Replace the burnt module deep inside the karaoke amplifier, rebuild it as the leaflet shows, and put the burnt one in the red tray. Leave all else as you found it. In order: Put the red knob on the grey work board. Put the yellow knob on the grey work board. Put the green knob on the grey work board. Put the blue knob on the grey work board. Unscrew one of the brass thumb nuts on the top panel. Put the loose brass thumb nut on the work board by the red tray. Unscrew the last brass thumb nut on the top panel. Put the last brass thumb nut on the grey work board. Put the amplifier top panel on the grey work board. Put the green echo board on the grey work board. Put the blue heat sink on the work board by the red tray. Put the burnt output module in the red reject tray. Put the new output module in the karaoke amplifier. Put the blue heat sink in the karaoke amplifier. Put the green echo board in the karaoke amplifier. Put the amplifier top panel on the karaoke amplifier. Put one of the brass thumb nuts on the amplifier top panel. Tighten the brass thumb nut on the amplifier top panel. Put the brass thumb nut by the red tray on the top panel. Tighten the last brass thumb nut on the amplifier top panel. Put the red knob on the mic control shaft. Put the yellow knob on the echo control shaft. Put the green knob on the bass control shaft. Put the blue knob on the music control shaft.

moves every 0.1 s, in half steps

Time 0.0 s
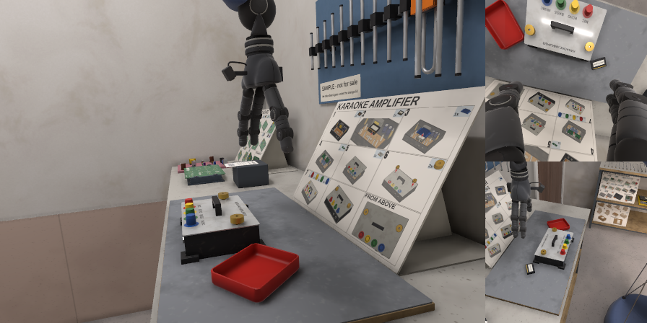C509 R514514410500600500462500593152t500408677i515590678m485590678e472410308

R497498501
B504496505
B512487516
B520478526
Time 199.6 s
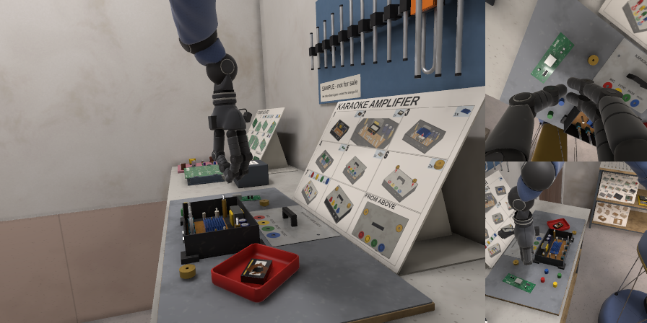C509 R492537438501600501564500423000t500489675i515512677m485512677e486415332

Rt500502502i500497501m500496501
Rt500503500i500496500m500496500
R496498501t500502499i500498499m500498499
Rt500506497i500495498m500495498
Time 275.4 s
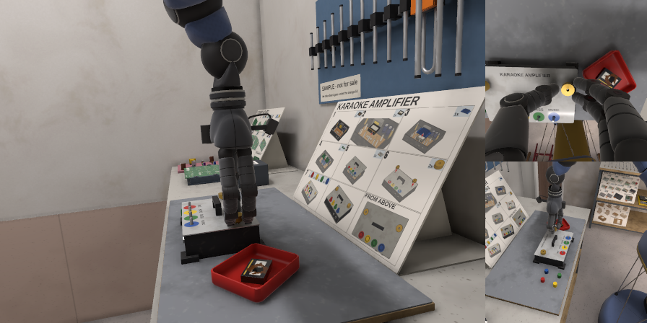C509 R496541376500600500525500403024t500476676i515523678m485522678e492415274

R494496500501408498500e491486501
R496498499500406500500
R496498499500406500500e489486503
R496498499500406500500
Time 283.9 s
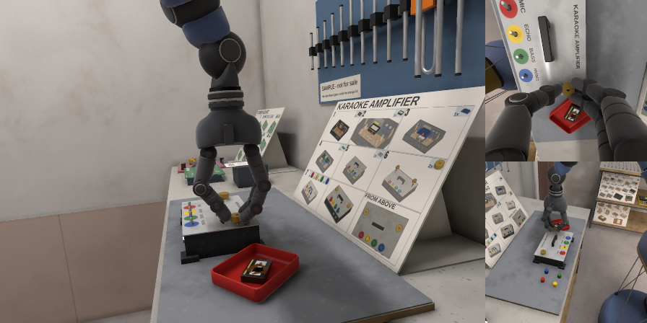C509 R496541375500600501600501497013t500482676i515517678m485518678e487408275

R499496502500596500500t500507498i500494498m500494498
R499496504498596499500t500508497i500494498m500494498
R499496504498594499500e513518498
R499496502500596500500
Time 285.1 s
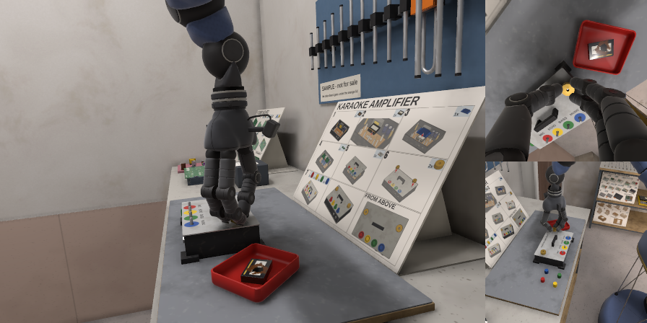C509 R497541376500600500438500421012t500482676i515516678m485517678e495420272

R498496499500594500500e510516495
R499496497500594500500
R499496497500594500500e503508497
R499496497500590500500e496498499
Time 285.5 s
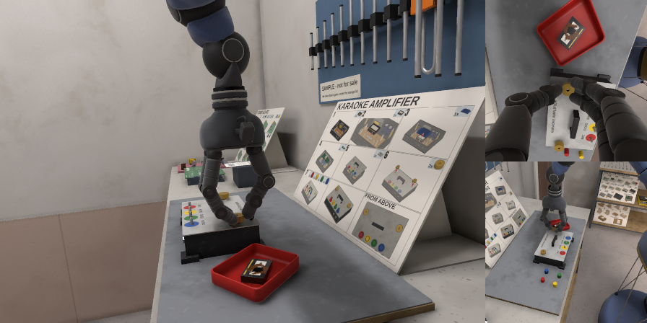C509 R497541375500600500402500483012t500482676i515516678m485517678e497422271

R496496499500588500500
R496496499500592500500e508514496
R497496497500594500500
R496496499500594500500e510516495
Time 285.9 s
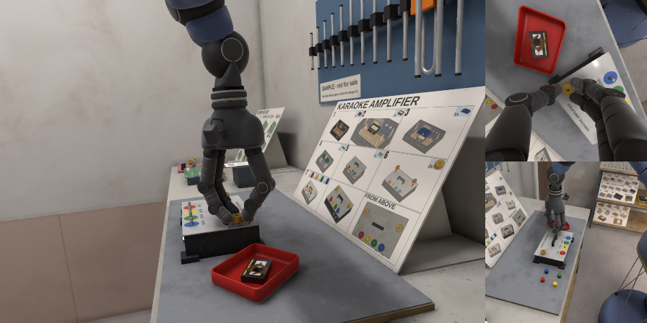C509 R497541375500600500409500542012t500482676i515516678m485517678e497424270

R496496499499594502500
R494496498499594502500e508516494
R494496498500592500500
R494496500500592500500e508514496
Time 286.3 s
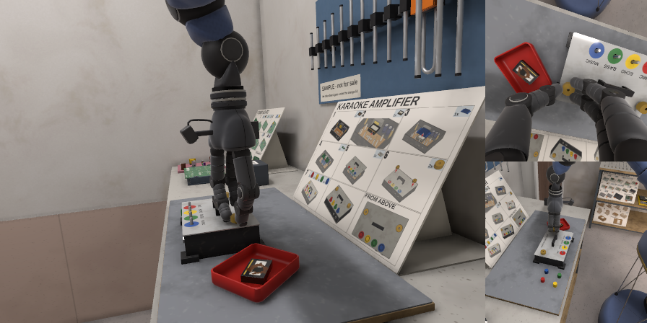C509 R497541374500600500468500595012t500483676i515516678m485517678e499427269

R496496501500592500500
R495496503500590500500e508514496
R495496503500590500500
R495496503500590500500t500504499i500496499m500496499e508516496
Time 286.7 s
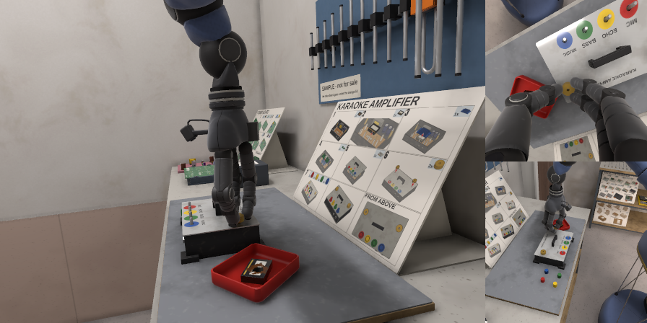C509 R496541374500600500537500593012t500483676i515516678m485517678e501429269

R495496503500592500500t500501500i500499500m500499500
R495496503500576500500t500499500i500501500m500502500e503506497
R497496501500526500500t500497500i500503500m500503500e490482499
R498496499500474500500t500496500i500504500m500504500e483468501
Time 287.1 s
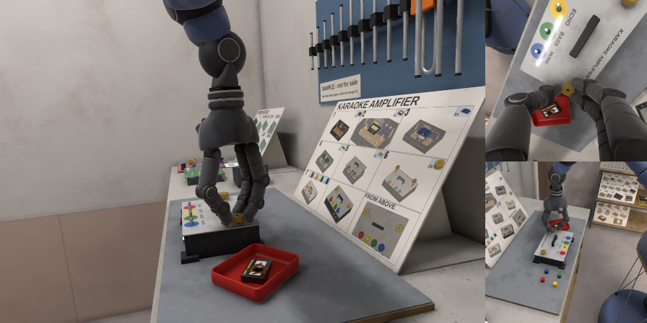C509 R496541375500600500576500565016t500480677i515518679m485519678e500429269

R498496499500436500500t500496500i500504500m500504500e485476500
R500498500500414500500m500502500
R501500498500406500500i500502500e494492498
R500498500500406500500
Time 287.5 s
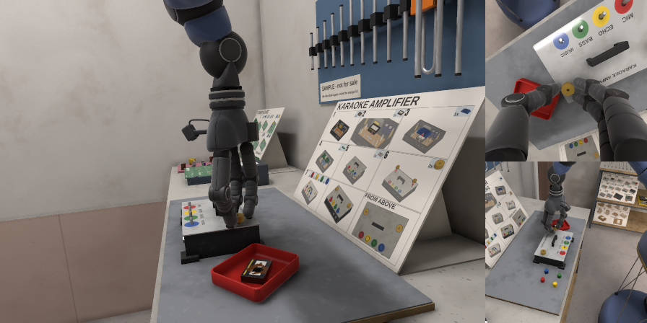C509 R496541374499600500527500596023t500477677i515522679m485522678e498424270

R500496500500408500500e494488500
R500496500500410500500
R499496502501412498500e503504497
R501498503501412498500
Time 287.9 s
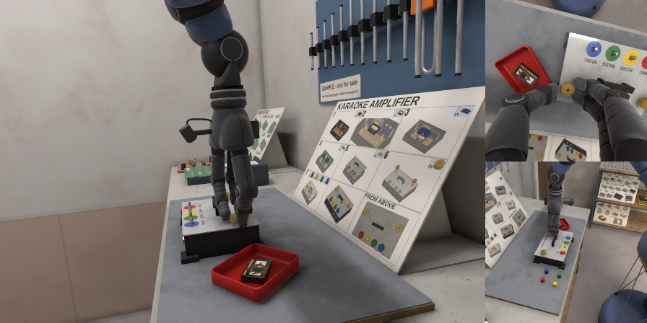C509 R497541374500600500458500591023t500477677i515522679m485522678e497422270

R501498503500408500500
R499498504500406500500e494492506
R499498504501406498500
R499496502501406498500e490486505
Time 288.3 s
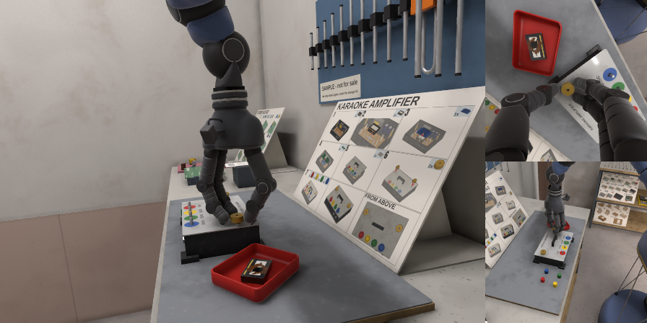C509 R497541375500600500413500549024t500477677i515522679m485522678e496420271

R497496501500406500500
R497496503500406500500
R497498503501408498500e492488506
R497498503501408498500
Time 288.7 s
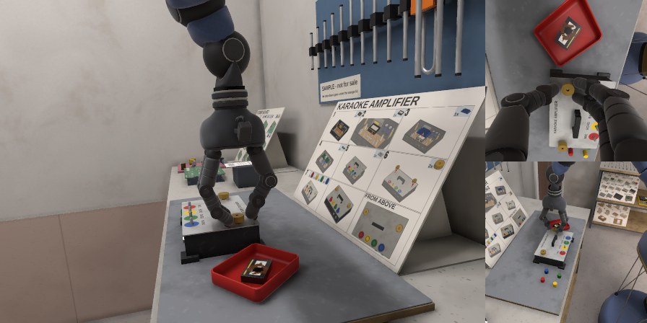C509 R497541375500600500404500471024t500477677i515522679m485522678e493417272

R496496505500406500500e491486508
R497498503500406500500
R495498503501406498500e490488505
R496498501501406498500
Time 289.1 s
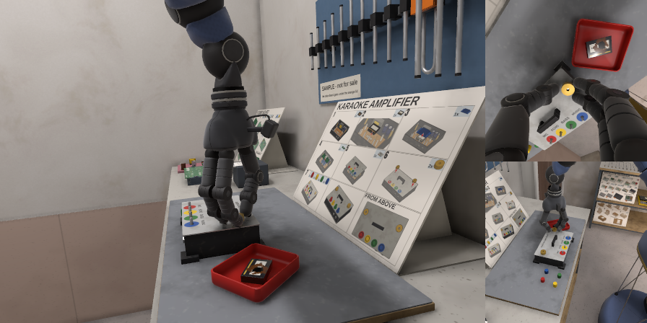C509 R497541376500600500440500420024t500477677i515522679m485522678e491413274

R495496503500406500500e490486505
R495496503500406500500
R496496501501408498500
R494498500500406500500e489486503
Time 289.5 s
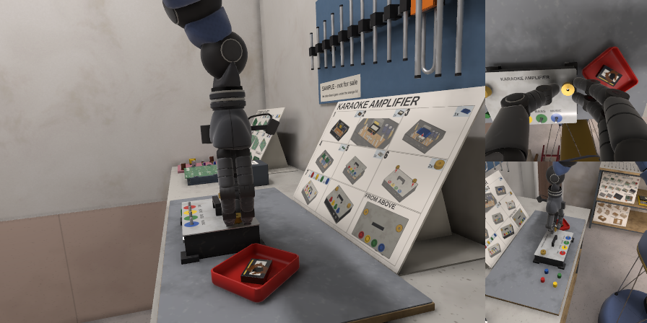C509 R497541376500600500517500402024t500477677i515522679m485522678e488410275

R494498500500406500500
R494496498500406500500e488486505
R496496499500406500500
R496498499501408498500
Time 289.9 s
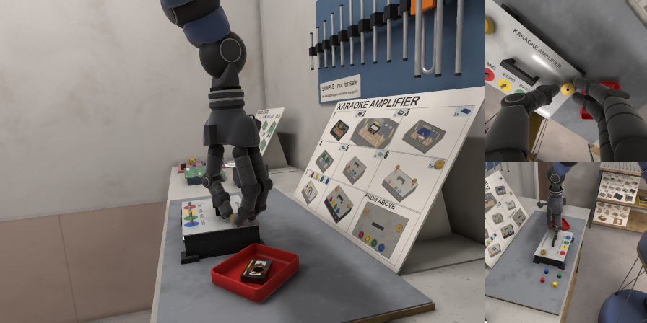C509 R496541376500600500579500438024t500477677i515522679m485522678e485406277

R496498499500408500500t500506500i500493500m500494500e488486505
R497498497500406500500
R496496499500408500500t500506500i500493500m500494500e488486505
R496496499500438500500t500501500i500498499m500498500
